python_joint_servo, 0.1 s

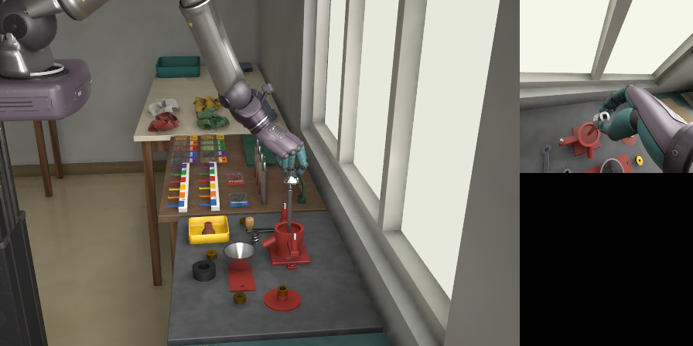R joints 11 64 17 97 43 -30 -14, 629 16 245, 17 23 -96, 81 -59 0, 14, tips 14 32 124, 24 61 125, 6 61 125, -10 43 55, -22 42 51. Torso joints 971. Base. Camera 423 -1215 751, 10 92 -38, 99 -10 0
arm.servo_j([0.187, 1.122, 0.301, 1.696, 0.755, -0.519, -0.243])
arm.gripper.move(0.014)
arm.move_thumb(0.014, 0.032, 0.124)
arm.move_index(0.024, 0.061, 0.125)
arm.move_middle(0.006, 0.061, 0.125)
arm.move_ring(-0.010, 0.043, 0.055)
arm.move_little(-0.022, 0.042, 0.051)
torso.move(0.971)
base.move(0.000, 0.000, 0.000)

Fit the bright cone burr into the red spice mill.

arm.servo_j([0.183, 1.134, 0.306, 1.695, 0.748, -0.528, -0.235])
arm.gripper.move(0.000)
arm.move_thumb(0.016, 0.045, 0.120)
arm.move_index(0.023, 0.053, 0.123)
arm.move_middle(0.006, 0.056, 0.123)
arm.move_ring(-0.010, 0.044, 0.055)
arm.move_little(-0.022, 0.042, 0.050)
